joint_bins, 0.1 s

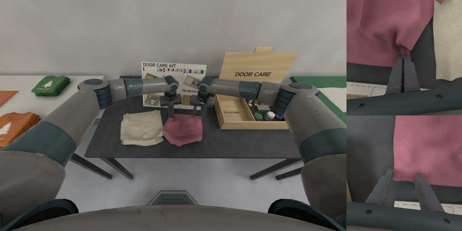R joints 75 30 -96 86 -103 76 -112, 640 -171 19, -1 0 -100, 17 98 -1, 48. L joints 75 11 -97 73 -102 76 -106, 658 16 14, 1 1 -100, -17 99 0, 2. Torso joints 763. Base. Head 0 52. Camera 131 -1 681, 61 0 -79, 0 -100 0

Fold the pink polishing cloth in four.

128 128 128 129 127 128 127 90 128 128 128 128 128 128 128 0 128 128 128 128 128 128
